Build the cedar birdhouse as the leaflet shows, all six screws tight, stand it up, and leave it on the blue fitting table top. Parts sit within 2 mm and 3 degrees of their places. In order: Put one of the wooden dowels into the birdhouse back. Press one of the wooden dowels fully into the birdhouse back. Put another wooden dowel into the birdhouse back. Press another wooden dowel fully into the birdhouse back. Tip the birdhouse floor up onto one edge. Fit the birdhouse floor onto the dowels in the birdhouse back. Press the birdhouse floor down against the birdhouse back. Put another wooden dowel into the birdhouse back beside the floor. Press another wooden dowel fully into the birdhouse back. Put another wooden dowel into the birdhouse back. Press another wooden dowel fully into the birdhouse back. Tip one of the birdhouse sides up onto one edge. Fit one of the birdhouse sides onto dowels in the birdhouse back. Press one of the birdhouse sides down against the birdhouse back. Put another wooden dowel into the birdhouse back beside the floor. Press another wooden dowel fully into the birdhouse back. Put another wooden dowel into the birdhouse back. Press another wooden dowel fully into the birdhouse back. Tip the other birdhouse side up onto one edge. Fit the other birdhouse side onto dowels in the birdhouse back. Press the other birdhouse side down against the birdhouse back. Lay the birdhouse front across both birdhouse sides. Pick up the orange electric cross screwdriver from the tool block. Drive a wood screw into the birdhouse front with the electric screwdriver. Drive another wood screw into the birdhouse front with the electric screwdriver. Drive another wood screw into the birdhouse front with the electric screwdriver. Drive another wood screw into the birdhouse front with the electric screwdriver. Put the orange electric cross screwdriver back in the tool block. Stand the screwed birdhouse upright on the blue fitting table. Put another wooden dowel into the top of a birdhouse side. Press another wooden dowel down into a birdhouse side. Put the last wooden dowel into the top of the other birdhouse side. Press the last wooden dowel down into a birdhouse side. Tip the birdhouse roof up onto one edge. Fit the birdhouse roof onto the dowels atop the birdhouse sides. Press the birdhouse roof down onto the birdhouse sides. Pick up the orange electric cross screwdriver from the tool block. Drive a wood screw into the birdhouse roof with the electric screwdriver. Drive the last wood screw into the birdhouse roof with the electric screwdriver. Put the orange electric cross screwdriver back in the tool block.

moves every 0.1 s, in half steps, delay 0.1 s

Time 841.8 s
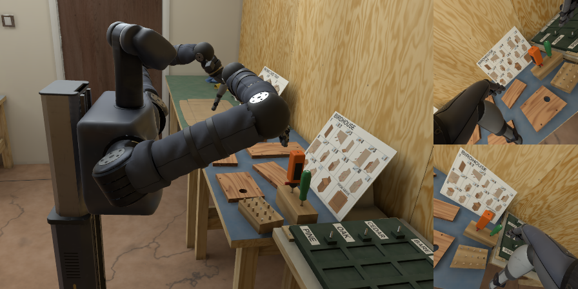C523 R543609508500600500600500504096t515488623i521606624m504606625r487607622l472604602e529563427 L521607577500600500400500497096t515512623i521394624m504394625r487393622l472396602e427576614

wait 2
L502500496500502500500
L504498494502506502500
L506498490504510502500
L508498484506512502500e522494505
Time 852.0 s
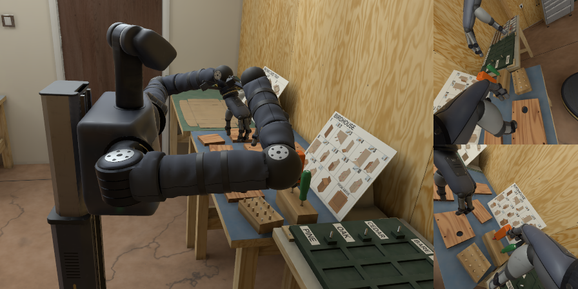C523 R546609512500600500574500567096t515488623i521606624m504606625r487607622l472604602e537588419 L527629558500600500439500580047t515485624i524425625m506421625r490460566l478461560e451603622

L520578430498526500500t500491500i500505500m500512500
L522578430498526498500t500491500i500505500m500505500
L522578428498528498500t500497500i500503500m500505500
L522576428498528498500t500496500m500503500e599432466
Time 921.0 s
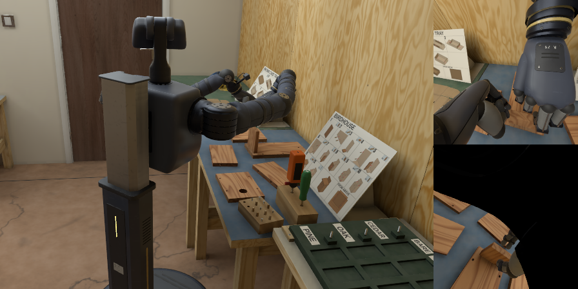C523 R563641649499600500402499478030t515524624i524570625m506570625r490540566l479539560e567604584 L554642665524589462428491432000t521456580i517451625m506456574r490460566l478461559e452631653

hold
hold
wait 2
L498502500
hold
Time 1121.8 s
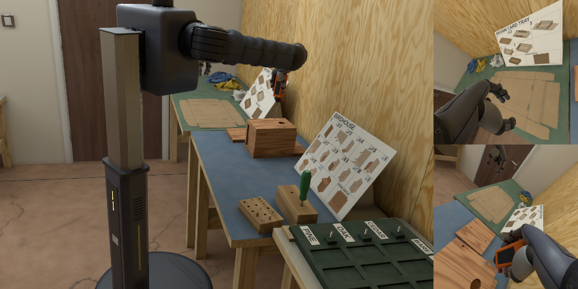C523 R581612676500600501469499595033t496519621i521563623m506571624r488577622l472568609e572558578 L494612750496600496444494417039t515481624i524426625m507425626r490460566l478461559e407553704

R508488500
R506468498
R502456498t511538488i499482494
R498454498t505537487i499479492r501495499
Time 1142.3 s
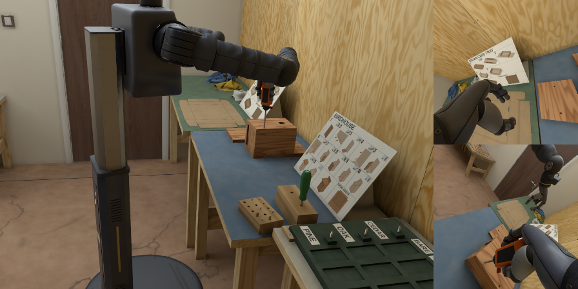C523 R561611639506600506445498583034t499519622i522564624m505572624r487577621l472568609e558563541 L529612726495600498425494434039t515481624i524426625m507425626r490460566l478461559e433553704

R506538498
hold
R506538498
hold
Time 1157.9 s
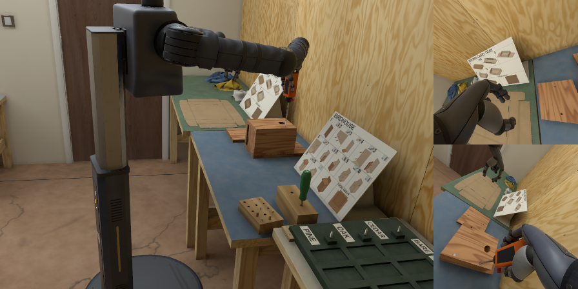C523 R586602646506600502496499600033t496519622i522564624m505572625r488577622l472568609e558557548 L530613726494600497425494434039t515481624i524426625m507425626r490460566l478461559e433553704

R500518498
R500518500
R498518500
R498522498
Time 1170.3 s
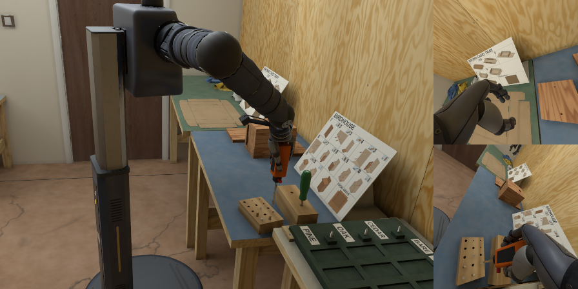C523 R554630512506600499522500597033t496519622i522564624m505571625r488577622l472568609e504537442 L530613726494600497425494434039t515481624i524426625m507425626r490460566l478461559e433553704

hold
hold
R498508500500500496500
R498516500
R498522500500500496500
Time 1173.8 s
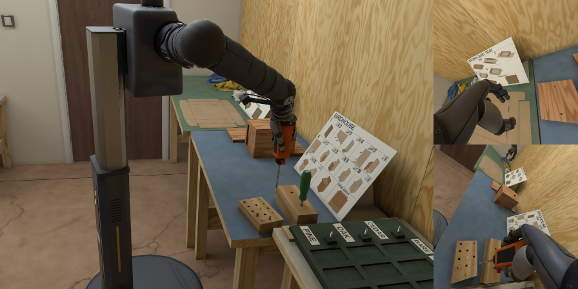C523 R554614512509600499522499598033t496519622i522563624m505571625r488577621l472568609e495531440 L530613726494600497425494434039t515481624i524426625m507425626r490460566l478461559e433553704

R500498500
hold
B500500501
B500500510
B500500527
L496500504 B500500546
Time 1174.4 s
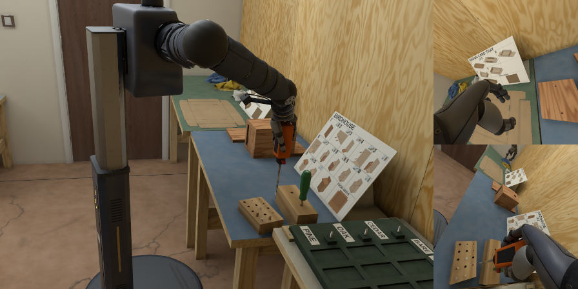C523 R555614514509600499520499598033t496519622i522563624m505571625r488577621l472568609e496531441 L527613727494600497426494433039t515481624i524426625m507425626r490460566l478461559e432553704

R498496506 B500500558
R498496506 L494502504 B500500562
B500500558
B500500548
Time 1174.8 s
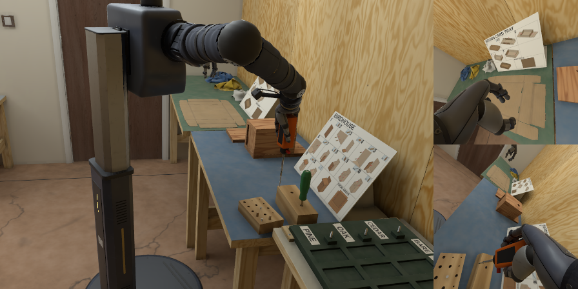C523 R562614535509600501504499600033t496519622i522563624m505571625r488577621l472568609e515531451 L497613740495600496438494422039t515481624i524426625m507425626r490460566l478461559e410553701

Rt509537489i498487495m500490496 B501500532
L504498496
R500500496 L506498498
hold
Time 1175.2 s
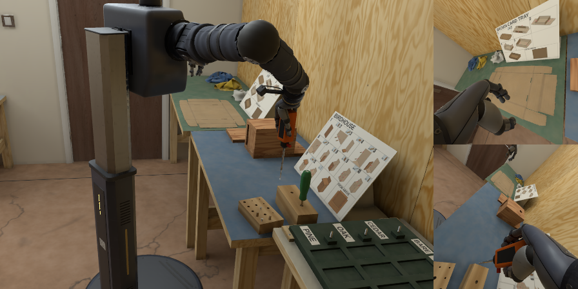C523 R564614544509600501496499600033t496519622i521564624m506571624r488577621l472568609e526531459 L484613744496600496444494417039t515481624i524426625m507425626r490460566l478461559e396553698

hold
R498496500
hold
hold
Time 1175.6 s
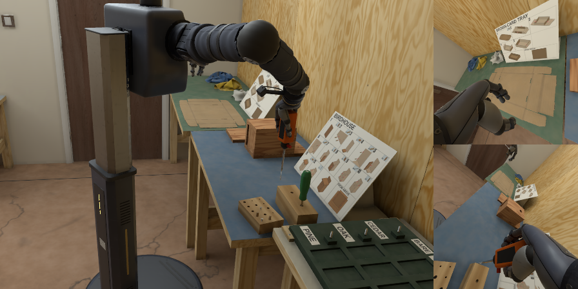C523 R564614543509600502496499600033t496519622i521564624m506571624r488577621l472568609e525531459 L484613744495600496444494417039t515481624i524426625m507425626r490460566l478461559e397553698

hold
R497494524500496500500
R497490550500490500500
R494486578500486500500
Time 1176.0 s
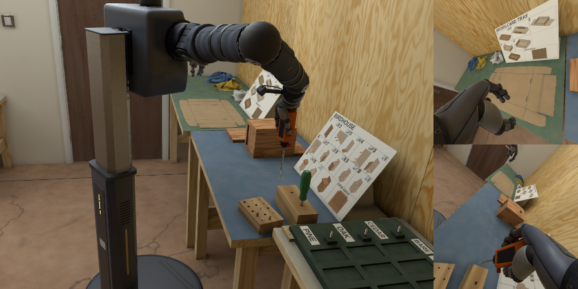C523 R564614547509600502494499600033t496519622i521564624m506571624r488577621l472568609e526532459 L485613744495600496444494417039t515481624i524426625m507425626r490460566l478461559e397553698

R494486596500484500500
R494484606500482500500
R495482608500480498500
R493480608500480498500
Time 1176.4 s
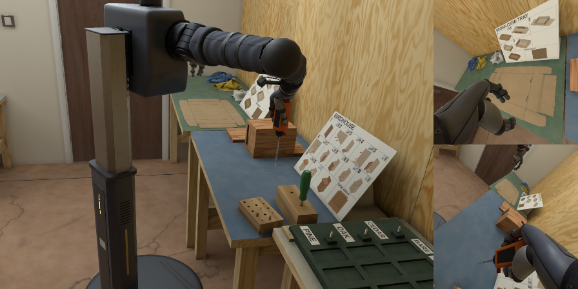C523 R562611567508600502482499598033t496519622i521564624m506571624r488577621l472568609e541541467 L485613744495600496444494417039t515481624i524426625m507425626r490460566l478461559e397553698

R492480606502480498500
R494482606502480500500
R493482608500482500500e564546598
R491482608500482500500e558534605
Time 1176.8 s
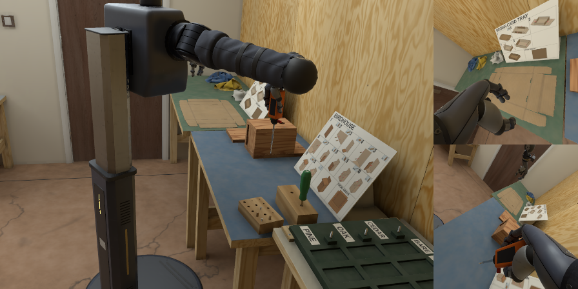C523 R561608589508600504467499595033t496519622i521564624m506571624r488577621l472568609e557554485 L485613744495600496444494417039t515481624i524426625m507425626r490460566l478461559e397553698

R491482608500480498500
R494480606502480498500
R494476606502480498500
R494472604502482500500
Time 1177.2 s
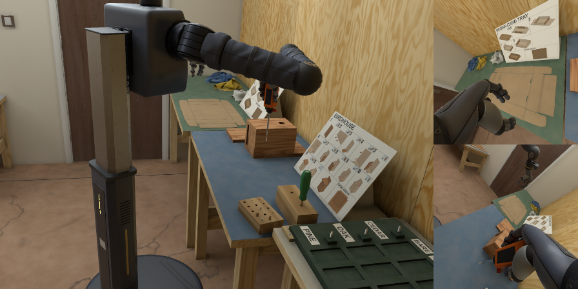C523 R560604612507600505454499589033t496519622i521564624m506571624r488577621l472568609e568561508 L485613744495600496444494417039t515481624i524426625m507425626r490460566l478461559e397553698

R492468602500482500500
R492466602500482498500
R492468604502482498500e501488614
R494474604502480500500e493484614
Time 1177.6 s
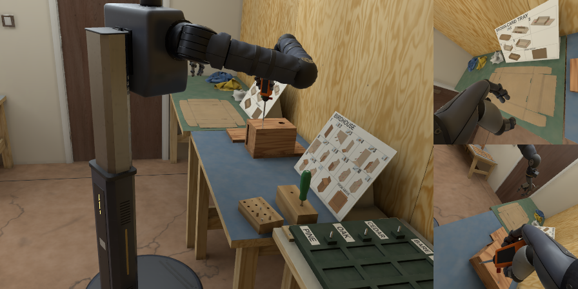C523 R558598635507600505443500582033t496519622i521564624m506571624r488577621l472568609e571562533 L485613744495600496444494417039t515481624i524426625m507425626r490460566l478461559e397553698

R494484604502480500500
R494494604502482498500
R494498600502482498500
R494500584500484498500
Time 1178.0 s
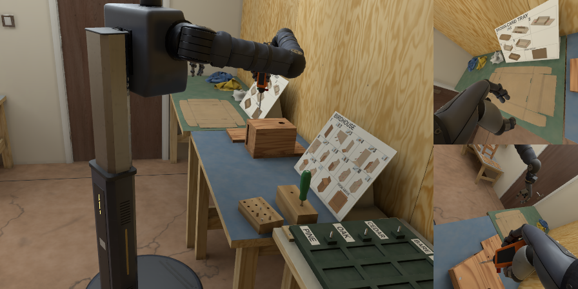C523 R557596657506600507431499573033t496519622i521564624m506571624r488577621l472568609e567560558 L485613744495600496444494417039t515481624i524426625m507425626r490460566l478461559e397553698

R495500562500490498500
R497498532502496498500
R500498508502498500500
hold
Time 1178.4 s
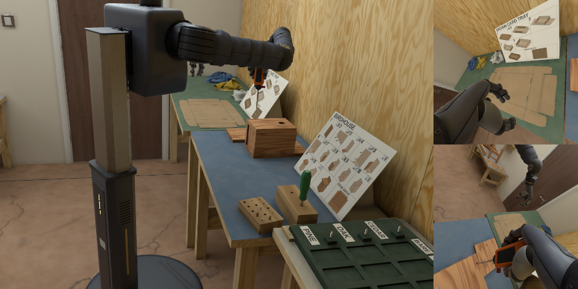C523 R556596669505600507426499568033t496519622i521564624m506571624r488577621l472568609e560558574 L484613744495600496444494417039t515481624i524426625m507425626r490460566l478461559e397553698

hold
hold
hold
hold
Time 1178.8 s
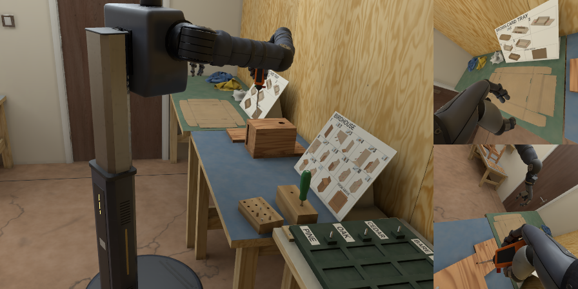C523 R556596668505600507426499568033t496519622i521564624m506571624r488577621l472568609e560558574 L485613744495600496444494417039t515481624i524426625m507425626r490460566l478461559e397553698

hold
hold
hold
hold
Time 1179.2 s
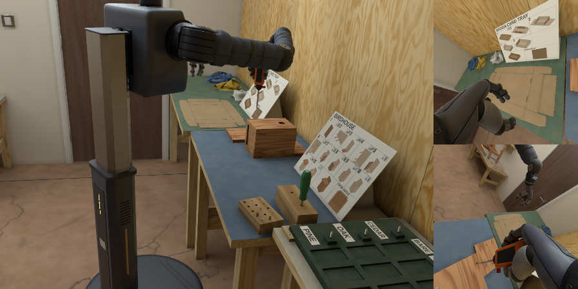C523 R556596668505600507426499568033t496519622i521564624m506571624r488577621l472568609e560558574 L485613744495600496444494417039t515481624i524426625m507425626r490460566l478461559e397553698

R498504500
R498510498
R498516498
R500516498
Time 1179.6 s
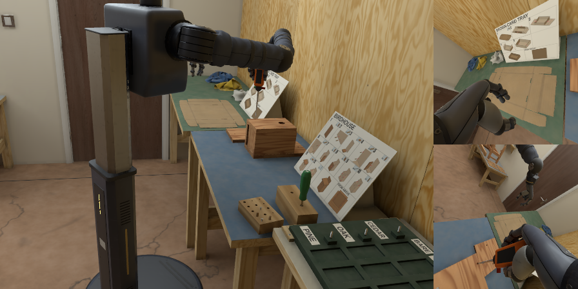C523 R556598668505600507426499568033t496519622i521564624m506571624r488577621l472568609e560559574 L484613744495600496444494417039t515481624i524426625m507425626r490460566l478461559e397553698

R500516498
R500514498
R500508500
R500502500
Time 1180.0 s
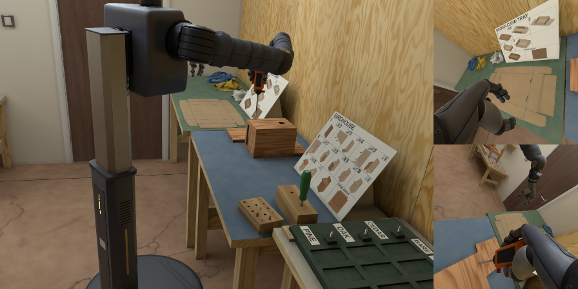C523 R556602668505600507426499568033t496519622i521564624m506571624r488577621l472568609e560561574 L485613744495600496444494417039t515481624i524426625m507425626r490460566l478461559e397553698

hold
R498498498
hold
hold
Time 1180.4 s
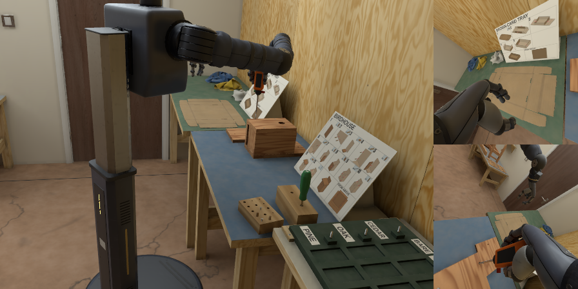C523 R556602668505600507426499568033t496519622i521564624m506571624r488577621l472568609e560561574 L485613744495600496444494417039t515481624i524426625m507425626r490460566l478461559e397553698

hold
hold
R500502500
R500510500
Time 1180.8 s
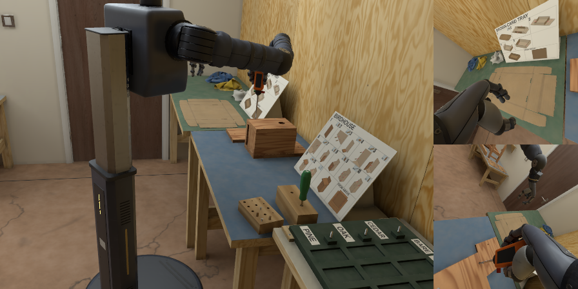C523 R556603668505600507426499568033t496519622i521564624m506571624r488577621l472568609e560561574 L485613744495600496444494417039t515481624i524426625m507425626r490460566l478461559e397553698

R498516500
R498518498
R500518498
R500520498
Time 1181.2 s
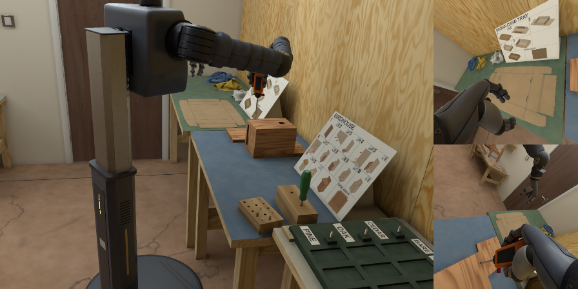C523 R556606668505600507426499568033t496519622i521563624m506571624r488577621l472568609e559563574 L485613744495600496444494417039t515481624i524426625m507425626r490460566l478461559e397553698

R500524498
R500528498t509537490m500491498
R504532500
R506534500t522539489i500489496m499491498r500495500
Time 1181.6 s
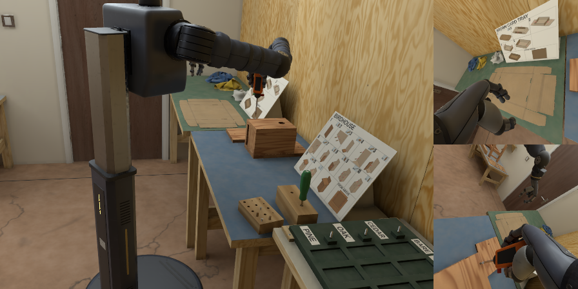C523 R555607668506599509426498567033t494519621i521562623m506571624r488577621l472568609e559564574 L484613743496600496444494417039t515481624i524426625m507425626r490460566l478461559e397553698

R504536500
R504538498
hold
R504538498
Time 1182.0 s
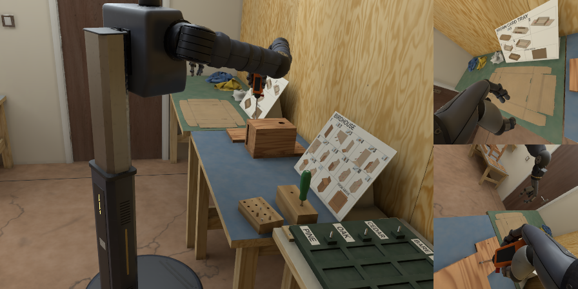C523 R555607668507599509426499567034t500518622i522564623m505571624r488576622l472568609e559564574 L484613743496600496444494417039t515481624i524426625m507425626r490460566l478461559e397553698

hold
R504538498
R504538498
R504538498
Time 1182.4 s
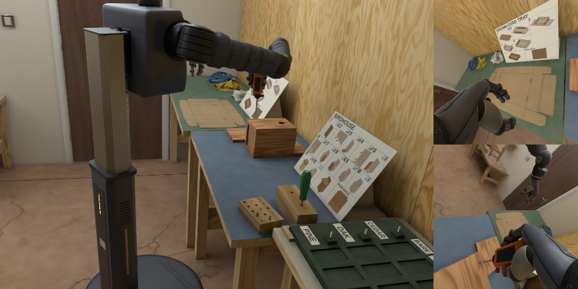C523 R555607668507599509426499567034t500518622i522564623m505571624r488576622l472568609e559564574 L484613743496600496444494417039t515481624i524426625m507425626r490460566l478461559e397553698

hold
R504538500
R504538500
R504540498
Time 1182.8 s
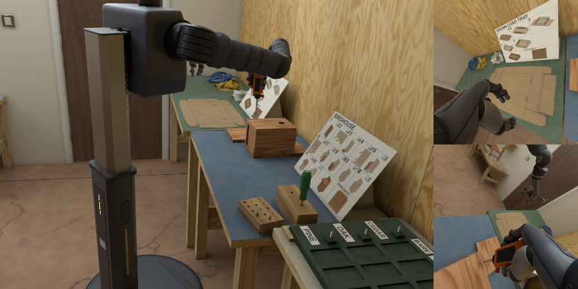C523 R555608668507599509426499567034t500518622i522564623m505571624r488576622l472568609e559565574 L484612743496600496444494417039t515481624i524426625m507425626r490460566l478461559e397553698

hold
hold
hold
R504540498
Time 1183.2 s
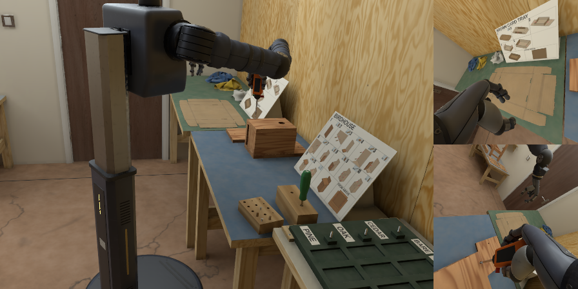C523 R555608668507599509426499567034t500518622i522564623m505571624r488576622l472568609e559565574 L484612743496600496444494417039t515481624i524426625m507425626r490460566l478461559e397553698

hold
hold
hold
hold
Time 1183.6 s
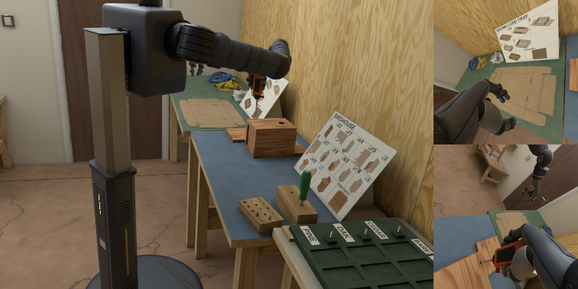C523 R555608668507599509426499567034t500518622i522564623m505571624r488576622l472568609e559565574 L484612743496600496444494417039t515481624i524426625m507425626r490460566l478461559e397553698

hold
hold
R504536498
R504538498
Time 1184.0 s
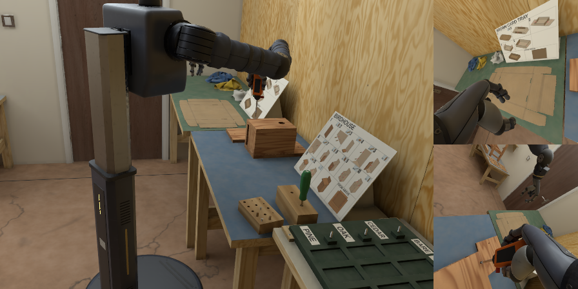C523 R555609668507599509426499567034t500518622i522564623m506571624r488576622l472568609e559565574 L484612743496600496444494417039t515481624i524426625m507425626r490460566l478461559e397553698

R506538498
R506538498
R506540498
R506540498
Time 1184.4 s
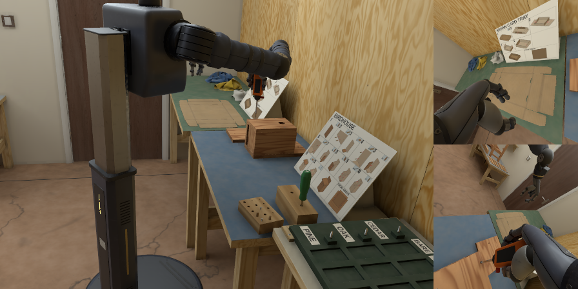C523 R556609668507599509426499567034t499518622i522564623m506571624r488576622l472568609e559565574 L484612743496600496444494417039t515481624i524426625m507425626r490460566l478461559e397553698

hold
R506540498
hold
hold
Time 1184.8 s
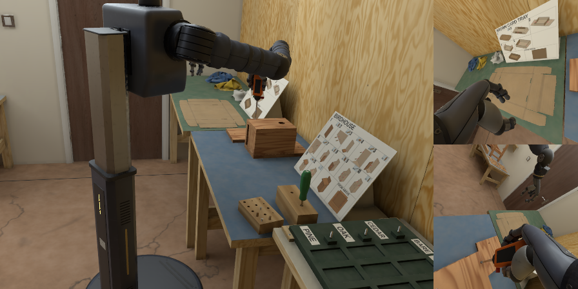C523 R556609668507599509426499567034t499518622i522564623m506571624r488576622l472568609e559566574 L484612743496600496444494417039t515481624i524426625m507425626r490460566l478461559e397553698

hold
R504540498
hold
hold
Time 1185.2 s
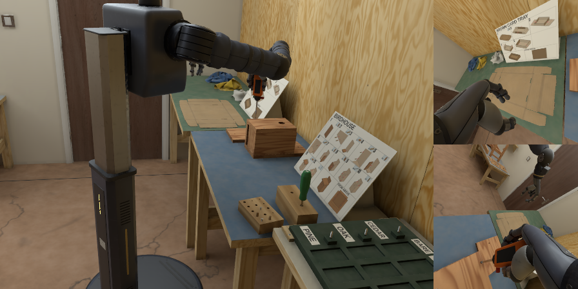C523 R556610668506599509425499567034t499518622i522564623m506571624r488576622l472568609e559566574 L484612743496600496444494417039t515481624i524426625m507425626r490460566l478461559e397553698

hold
R506538498
hold
R504538496
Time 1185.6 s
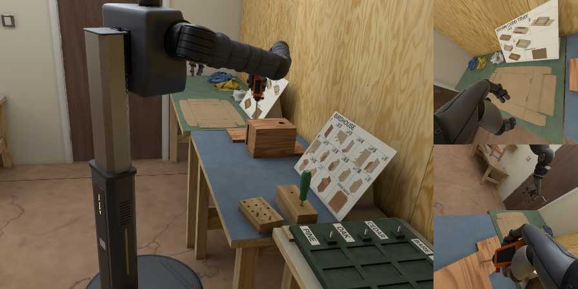C523 R556610668506599509425499567034t499518622i522564623m506571624r488576622l472568609e559566574 L484612743496600496444494417039t515481624i524426625m507425626r490460566l478461559e397553698

R504538498
R506538498
R506538498
hold
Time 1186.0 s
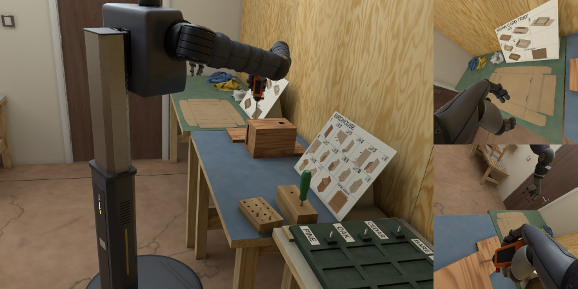C523 R556610668507599509425499567034t499518622i522564623m506571624r488576622l472568609e559566574 L484612743496600496444494417039t515481624i524426625m507425626r490460566l478461559e397553698

R504538498
R504540498
hold
hold
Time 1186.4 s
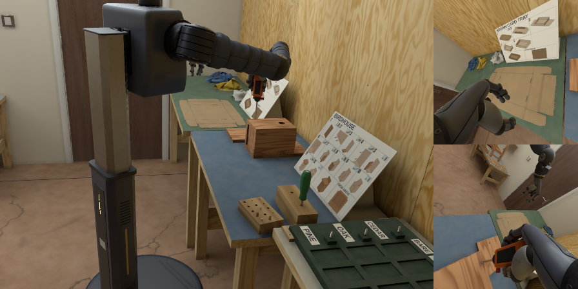C523 R556611668507599509425499566034t498518622i522563623m506571624r488576622l472568609e559566574 L484612743496600496444494417039t515481624i524426625m507425626r490460566l478461559e397553698

hold
hold
R506538498
hold
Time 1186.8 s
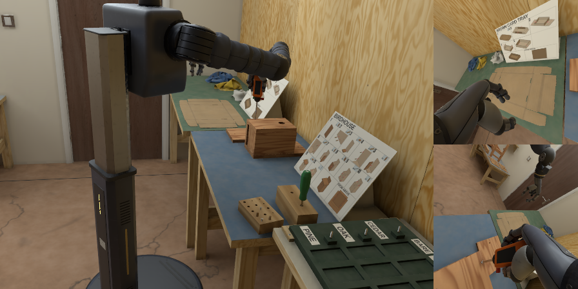C523 R556611668507599509425499566034t498518622i522563623m506571624r488576622l472568609e558566574 L484612743496600496444494417039t515481624i524426625m507425626r490460566l478461559e397553698

hold
R504538498
hold
R506540496
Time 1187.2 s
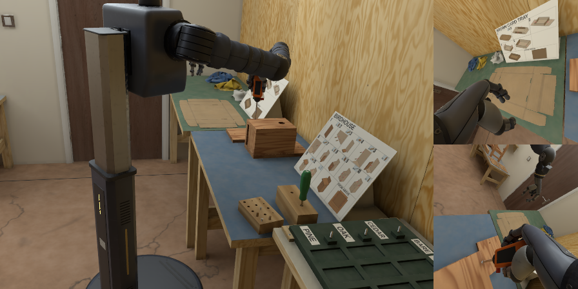C523 R556611668506599509425499566034t498518622i522563623m506571624r488576622l472568609e558567574 L484612743496600496444494417039t515481624i524426625m507425626r490460566l478461559e397553698

hold
hold
hold
R506540498
